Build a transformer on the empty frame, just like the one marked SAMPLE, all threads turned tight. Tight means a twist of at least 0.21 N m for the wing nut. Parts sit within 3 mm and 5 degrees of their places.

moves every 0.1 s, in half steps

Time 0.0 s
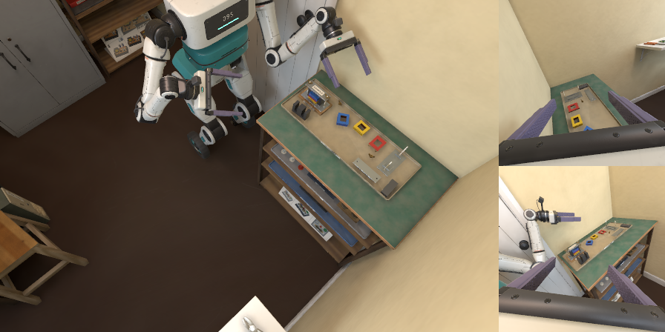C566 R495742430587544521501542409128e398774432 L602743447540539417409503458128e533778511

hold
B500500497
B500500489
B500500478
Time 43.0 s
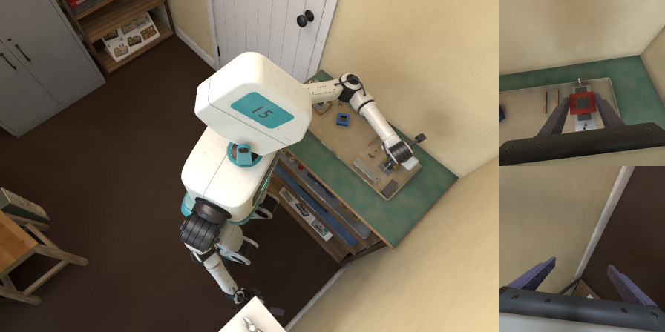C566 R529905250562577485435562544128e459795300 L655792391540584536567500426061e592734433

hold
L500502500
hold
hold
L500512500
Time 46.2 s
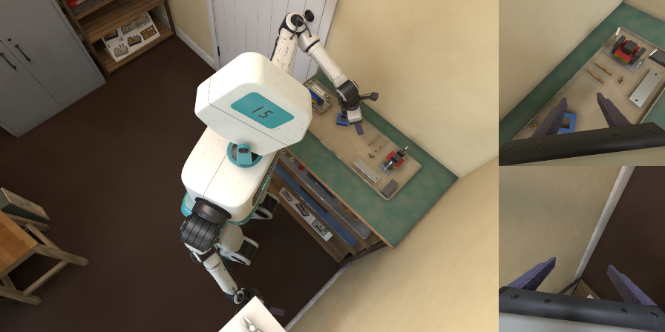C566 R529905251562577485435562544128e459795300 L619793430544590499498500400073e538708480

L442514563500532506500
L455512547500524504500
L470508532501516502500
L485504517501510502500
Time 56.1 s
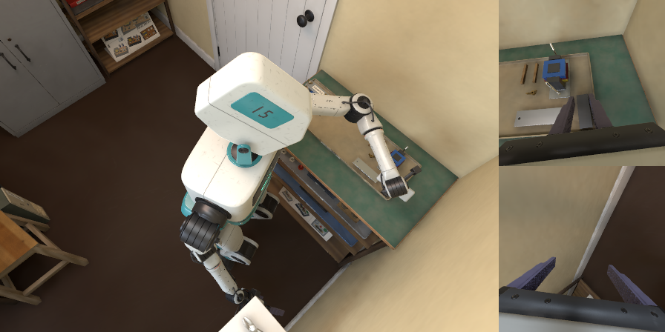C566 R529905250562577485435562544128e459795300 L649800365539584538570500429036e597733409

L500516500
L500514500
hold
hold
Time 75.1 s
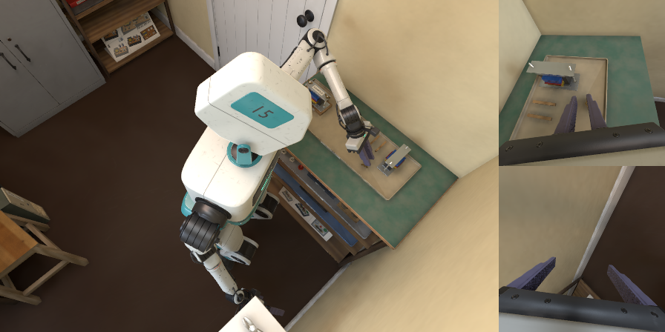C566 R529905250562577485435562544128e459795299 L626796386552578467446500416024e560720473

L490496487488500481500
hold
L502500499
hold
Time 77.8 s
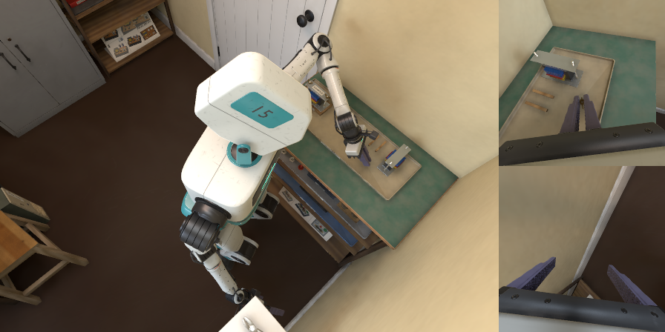C566 R529905250562577485435562544128e459795300 L625798386550585482468499405011e565722469

L492506518513430557500e586502430
L491506515506426560500
L489506509497426562500
L486504504490426558500
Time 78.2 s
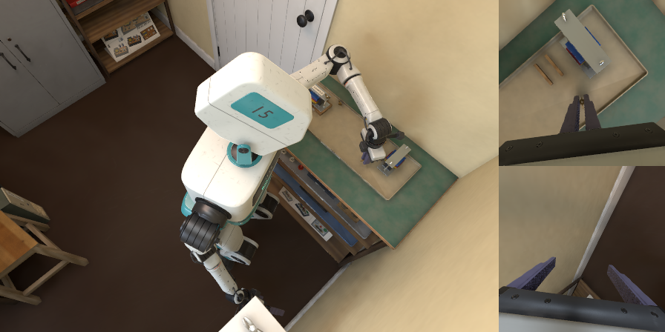C566 R529905250562577485435561544128e459795300 L623800389509600501524499403011e581723455

L488502498480426556500
L491502495472428553500
L494500492463428548500
L499498487459428541500
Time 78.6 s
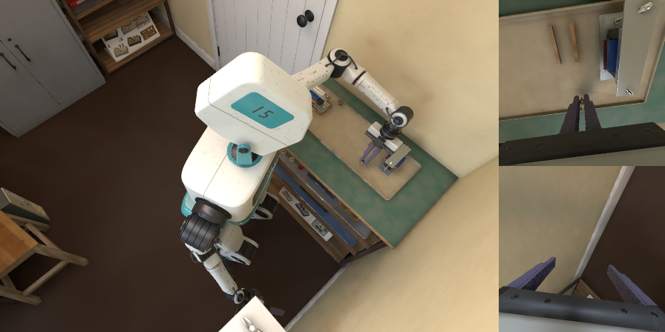C566 R529905250562577485435561544128e459795299 L621800388476593474573500431011e582725453

L503496486452426535500
L506496484447426529500
L511498489452436520500
L510506492465454510500
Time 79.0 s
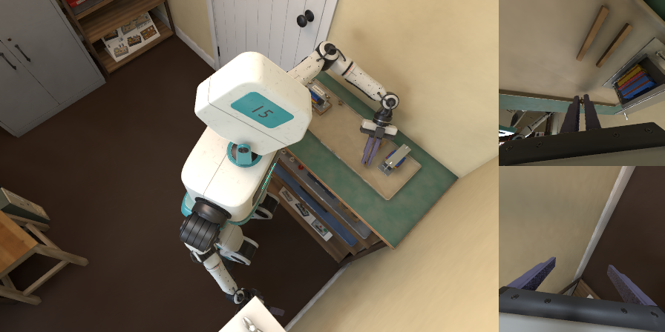C566 R529905250562577485435562544128e459795299 L623799385483572432597500476011e572727463

L506514493478474505500
L501516497490490502500
L500512500
hold
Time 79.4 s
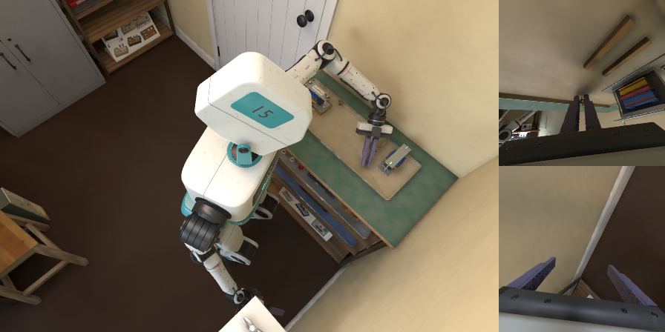C566 R529905250562577485435562544128e459795299 L624802384488567426599500484011e570728465

hold
hold
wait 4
L497500499
hold
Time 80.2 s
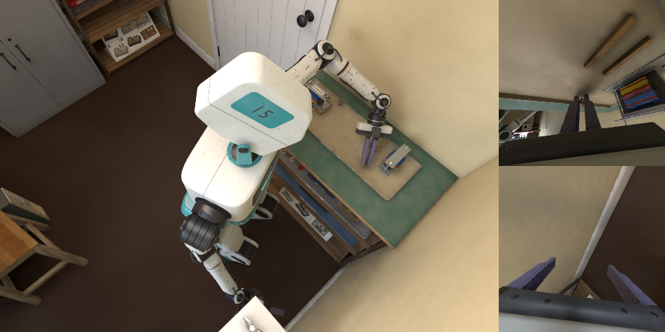C566 R529905250562577485435562544128e459795299 L623802384488567426599500484011e570728465

hold
hold
L501500502500500500510
L500500500500500500505
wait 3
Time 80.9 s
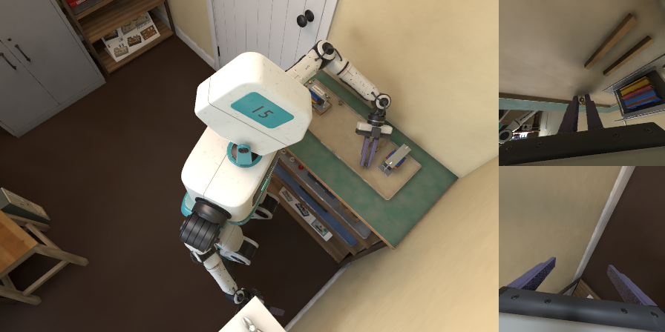C566 R529905250562577485435562544128e459795299 L623802384488567426599500484016e570727465

hold
hold
hold
L501498502514500498508
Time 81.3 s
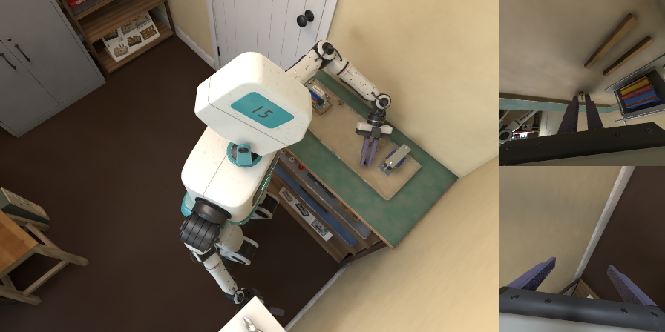C566 R529905250562577485435562544128e459795299 L623802384488567426599500484016e570727465

L502494506529500497500
L501498508543500493500
L500504511555500492500
L502506510562500492500
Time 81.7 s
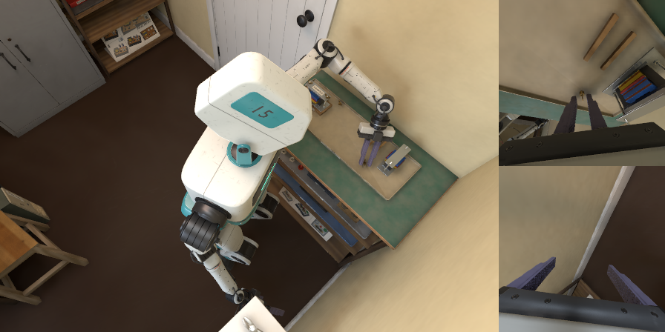C566 R529905250562577485435562544128e459795299 L623802386491586450599501483024e572725464

L505506511563500489500e544494460
L505506513558500489500e549492451
L505504511549498493500
L503508507534498494500
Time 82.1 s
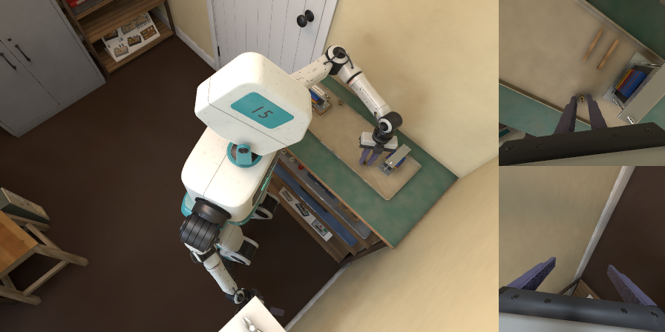C566 R529905250562577485435561544128e459796300 L624803388498600491599500484024e581724454

L502510506520500496500
hold
hold
hold
L500500500500500500483
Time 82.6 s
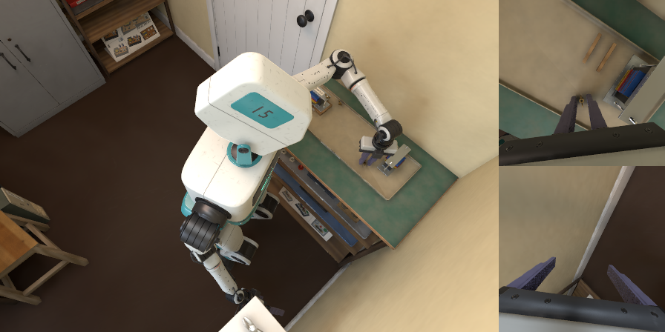C566 R529905250562577485435562544128e459795300 L624804389500600500599500484024e584724451

hold
hold
hold
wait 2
L500498500
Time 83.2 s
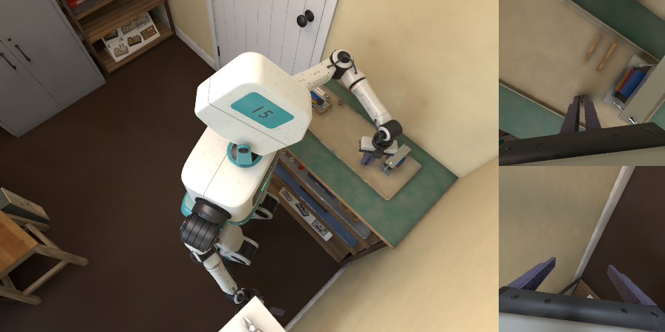C566 R529905250562577485435562544128e459795300 L624804389500600500599500484011e584724451

L500490500
L500478500
L498458501
L501442497501498502500
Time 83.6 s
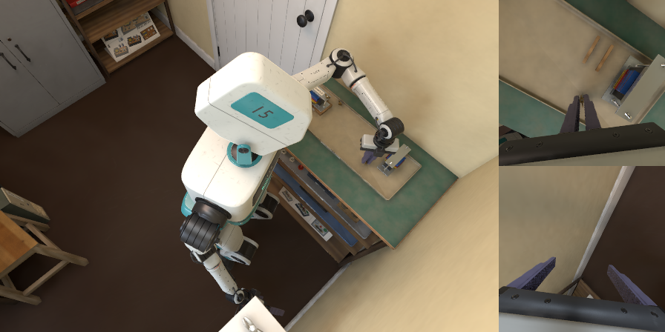C566 R529905250562577485435562544128e459795300 L624799389501600500599499484011e583723452

L518428490501486502500
L535422481500470500500
L555430471500460500500
L569444463500458500500
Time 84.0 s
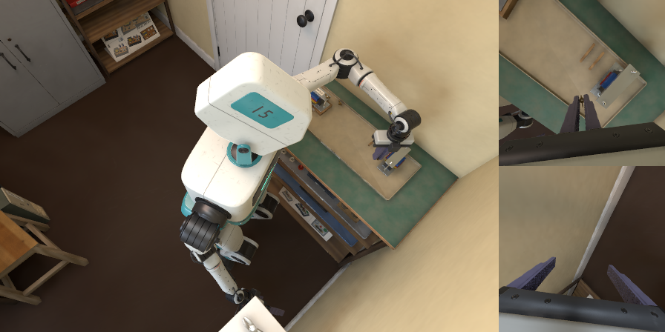C566 R529905250562577485435562544128e459795300 L632783385500600500600500504011e587719446

L571464462500458500500
L562482466502462499500
L537508480501476497500
L513528495
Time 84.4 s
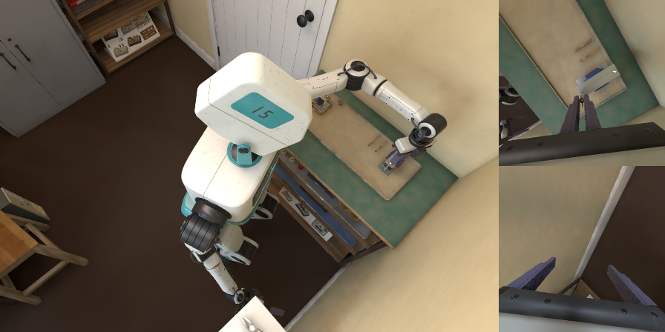C566 R529905250562577485435561544128e459795300 L644779378499600500595501530011e594718433

L503524501
hold
hold
L498500501
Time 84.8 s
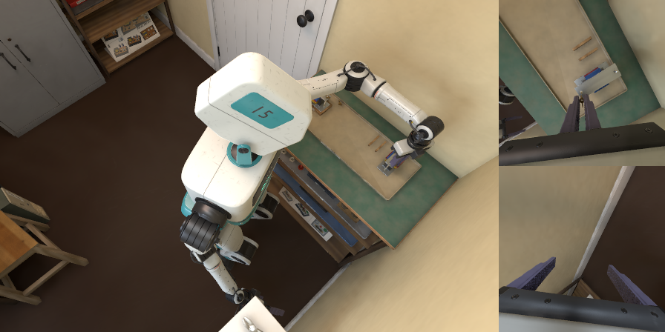C566 R529905250562577485435562544128e459795300 L644782378500600500595500530011e594719433

hold
L496502506
L496504512
L495506515
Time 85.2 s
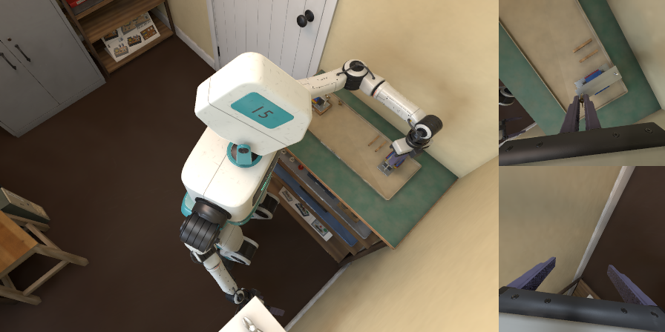C566 R529905250562577485435562544128e459795300 L644782380500600500595500530011e593719434

L495508513
L497508508
L500508504
L500508500
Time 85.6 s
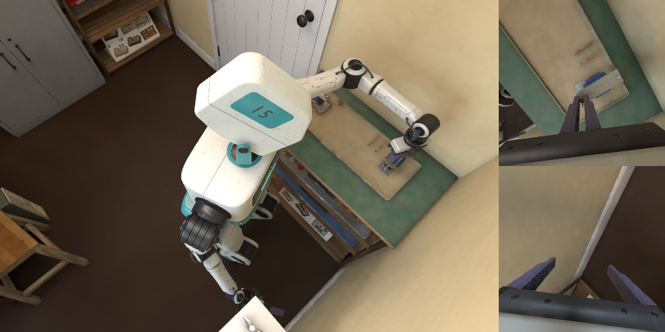C566 R529905250562577485435562544128e459795300 L643784381500600500595500530011e592720436

L500512500
L500516500
L500520500
hold
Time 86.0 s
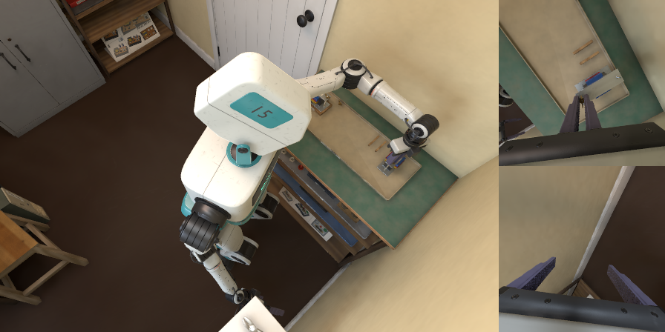C566 R529905250562577485435562544128e459795300 L643785381501600500595500530012e592720436

L501514502
hold
hold
L501502502
L501494502
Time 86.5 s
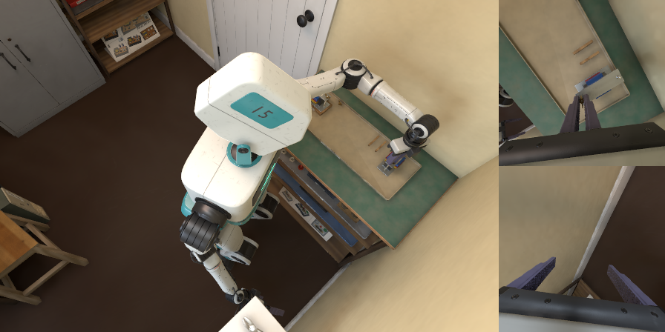C566 R529905250562577485435562544128e459796300 L643785381500600500595500530011e592720436

L500484500
L499478498
L500486500
hold
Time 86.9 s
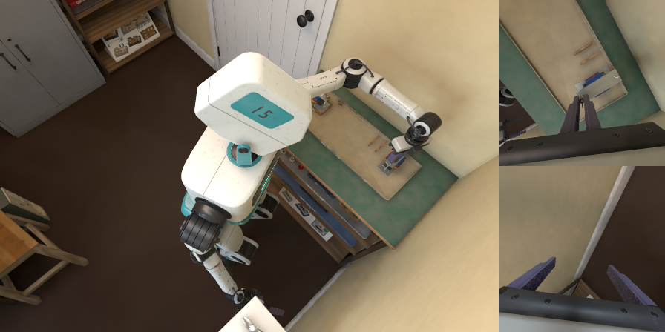C566 R529905250562577485435562544128e459796300 L643781381500600500595500530011e592719436

hold
hold
L501504497495500498500
L501508497490500498500
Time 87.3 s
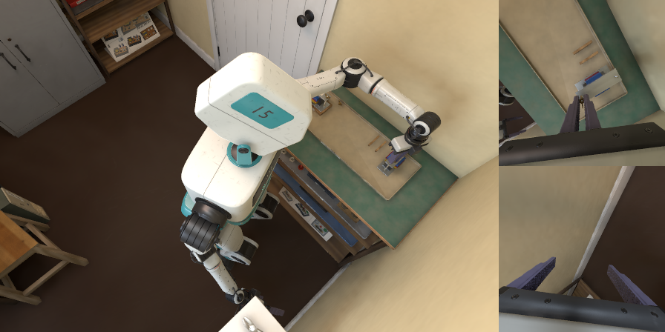C566 R529905250562577485435561544128e459795300 L643782381501600498595500530011e592719437

L500510500488500498500
L502510499488500496500
L502510499
L500510500
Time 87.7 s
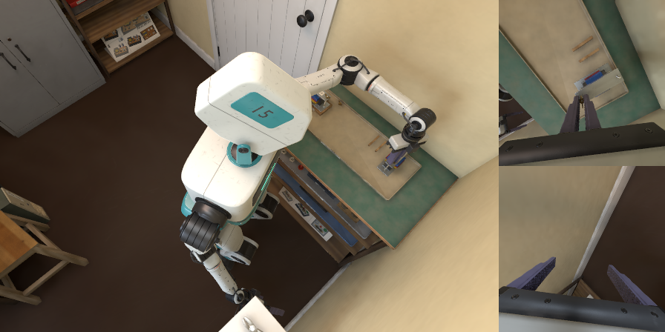C566 R529905250562577485435562544128e459795300 L643784381503600491595500530011e590721441

L500510500
L500510500
L500510500e500496500
L500510500
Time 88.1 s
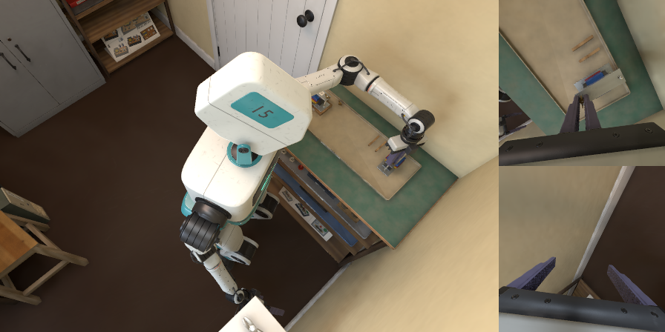C566 R529905250562577485435562544128e459795299 L643786381502600491595500530011e590721441

hold
hold
hold
L500500500509548501500
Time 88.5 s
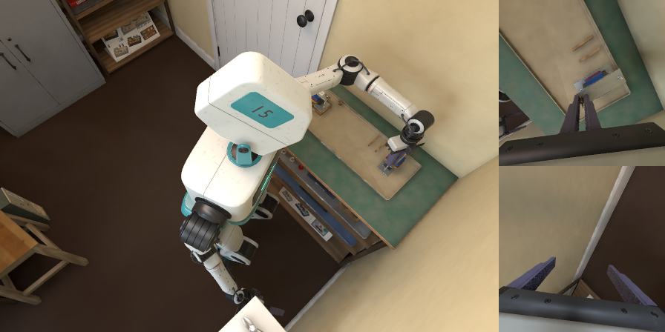C566 R529905250562577485435562544128e459795299 L643787381502600492597500526011e590721441

L500500500518596501500
L502500499514612498500
L501500497506614498500
L501500497500616500500
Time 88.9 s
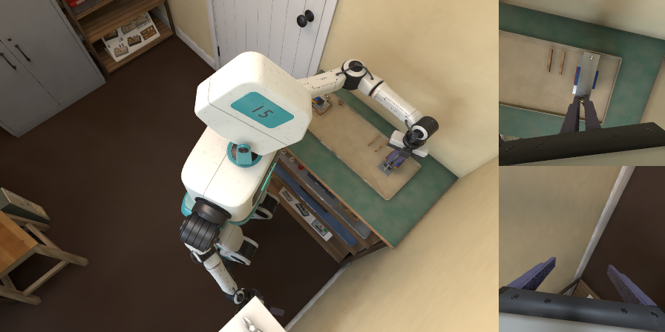C566 R529905250562577485435562544128e459795299 L644787381500600500583500444011e592721436

L499500498500616500500
L499500498500614500500
L499500498498614501500e502494499
L499500498500614500500
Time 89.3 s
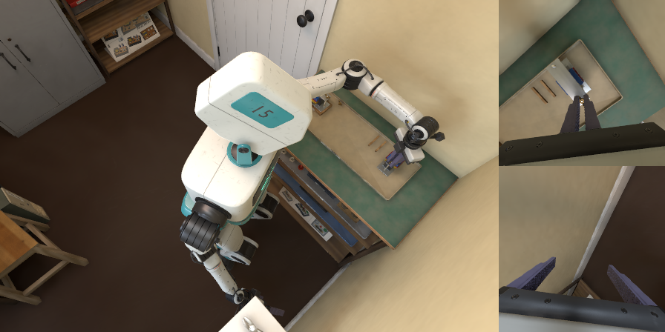C566 R529905250562577485435562544128e459795299 L644787381500600500510500400011e593720436

L499500498500614500500
L497500499500614500500
L497500499500614500500
L497500499501616502500
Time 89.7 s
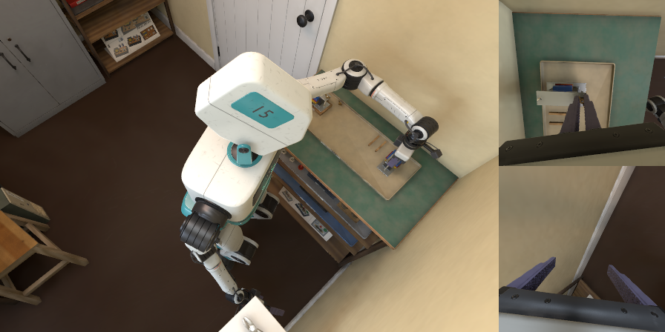C566 R529905250562577485435561544128e459795299 L644787380501600500430500429011e592720436

L497500499501616502500
L498500501500614500500
L498500501500614500500e502494499
L498500501500614500500
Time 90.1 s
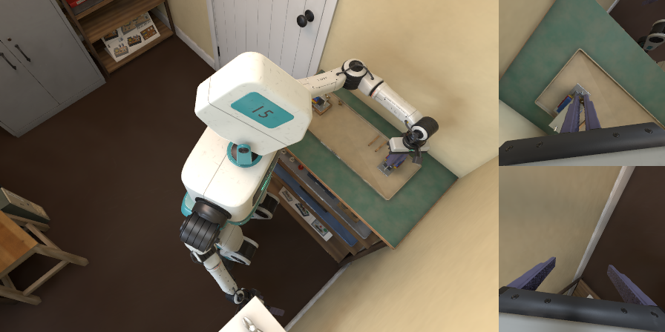C566 R529905250562577485435561544128e459795299 L644787380500600500400500508011e593720436

L498500501500614500500
L498500501500614500500
L499500503500614500500
L499500503500614500500
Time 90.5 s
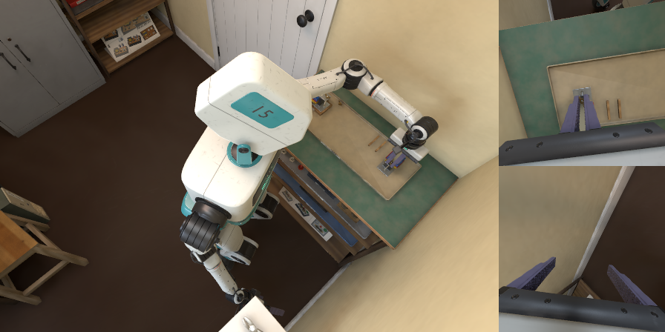C566 R529905250562577485435561544128e459795299 L643787380500600499442500581011e592720436

L501500502502614499500
L501500502502616499500
L501500502500616500500e502492499
L501500502500614500500
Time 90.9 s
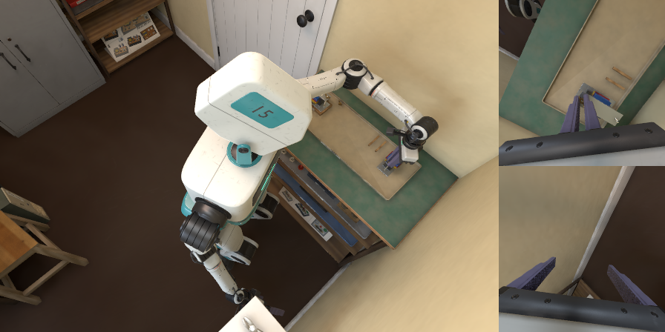C566 R529905250562577485435562544128e459795299 L643787381500600500526500597011e592720436

L501500502500606500500
L501500502500566500500
hold
hold
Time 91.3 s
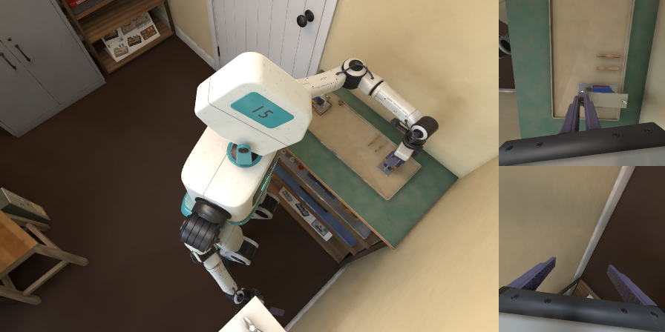C566 R529905250562577485435562544128e459795299 L643787381500600500561500579011e592720436

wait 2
L502500499500498500526
L502498499500486500500
L502498499500448500500
L502498499500410500500
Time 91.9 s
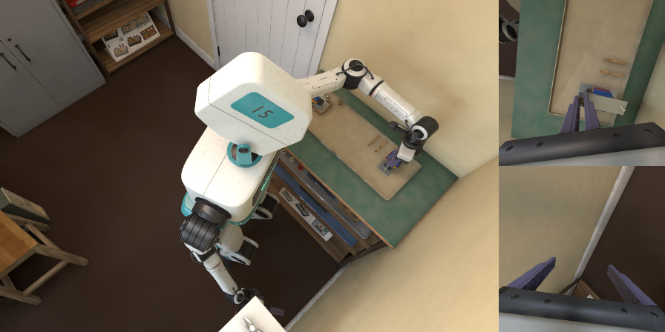C566 R529905250562577485435562544128e459795299 L643787381500600500538500593018e592720436

L502498499500392500500
L499500498500388500500
L499500498500388500500
L500500500500388500500
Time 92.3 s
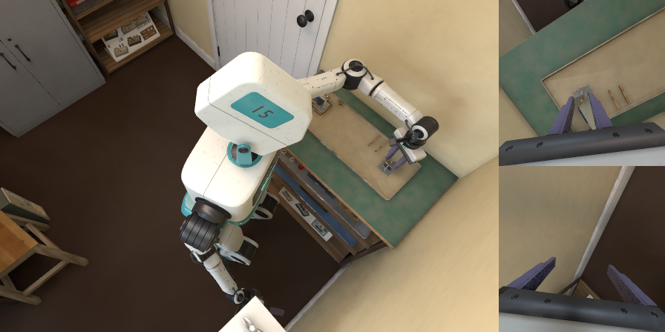C566 R529905250562577485435562544128e459795299 L644787381500600500455500589037e593720436

L500500500500388500500e502494499
L500500500500390500500
L500498500500390500500
L500498500500388500500
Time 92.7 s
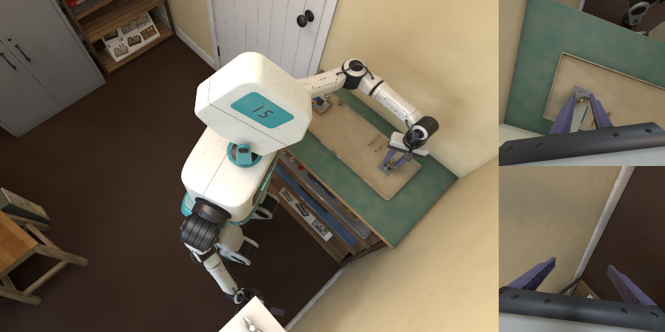C566 R529905250562577485435562544128e459795299 L644786381500600500403500525037e593720436

L500500500500388500500
L499500498500390500500
L500500500500390500500
L500498500500390500500
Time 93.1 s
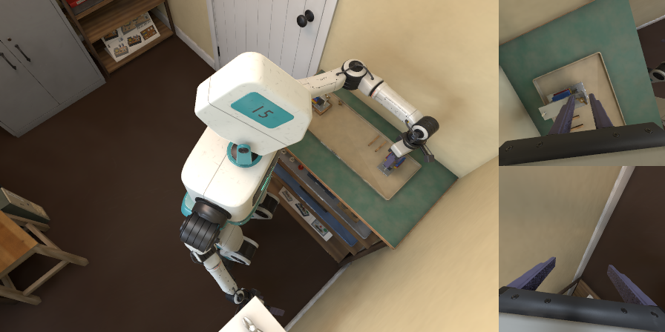C566 R529905250562577485435562544128e459795299 L644786381500600500417500444037e593720436

L500500500500388500500e502494499
L500500500500388500500
L500498500500390500500
L500498500500390500500
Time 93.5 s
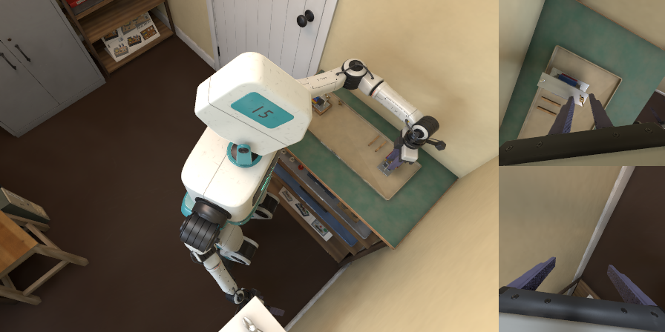C566 R529905250562577485435562544128e459795299 L643786381500600500487500401037e593720436

L500500500500388500500
L500500500500388500500
L500500500500390500500
L500500500500390500500
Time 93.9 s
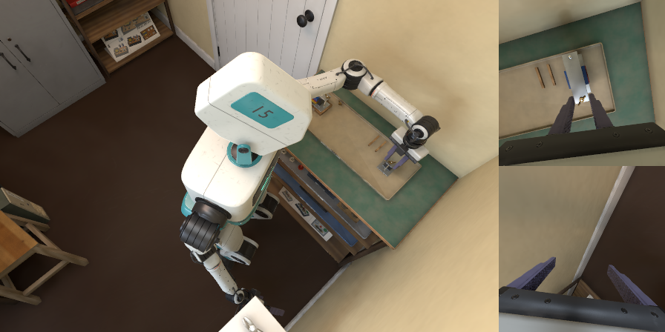C566 R529905250562577485435562544128e459795299 L644786380500600499566499425037e592720436

L500500500501388502500e503492497
L500500500501388502500
L500498500500390500500
L500500500500398500500
